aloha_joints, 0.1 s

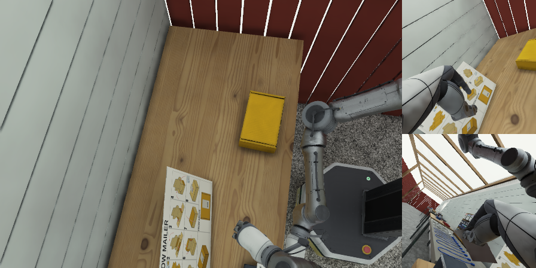R joints 58 2 -81 90 130 25 -75, 448 390 174, 24 81 -53, 15 51 85, 0, tips 18 45 134, 18 58 135, 7 48 70, -11 45 62. L joints 89 88 -108 129 39 -26 65, 602 269 303, 15 -9 -98, -86 49 -17, 17, tips 15 -27 134, 17 -74 136, 7 -47 80, -11 -44 71. Torso joints 781. Base. Camera 659 328 1388, 13 -31 -94, -98 -18 -7
[1.556, 1.528, -1.878, 2.246, 0.674, -0.449, 1.134, 0.16, 0.015, -0.027, 0.134, 0.017, -0.074, 0.136, 0.007, -0.047, 0.080, -0.011, -0.044, 0.071, 1.016, 0.036, -1.419, 1.566, 2.264, 0.434, -1.307, 0.00, 0.018, 0.045, 0.134, 0.018, 0.058, 0.135, 0.007, 0.048, 0.070, -0.011, 0.045, 0.062, 0.781, 0.000, 0.000, 0.000]

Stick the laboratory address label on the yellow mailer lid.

[1.552, 1.527, -1.877, 2.245, 0.669, -0.447, 1.137, 0.16, 0.014, -0.027, 0.134, 0.017, -0.074, 0.135, 0.006, -0.047, 0.079, -0.011, -0.044, 0.071, 1.050, 0.062, -1.419, 1.604, 2.313, 0.448, -1.320, 0.00, 0.017, 0.049, 0.132, 0.019, 0.054, 0.133, 0.007, 0.048, 0.070, -0.011, 0.045, 0.062, 0.782, 0.000, 0.000, 0.000]
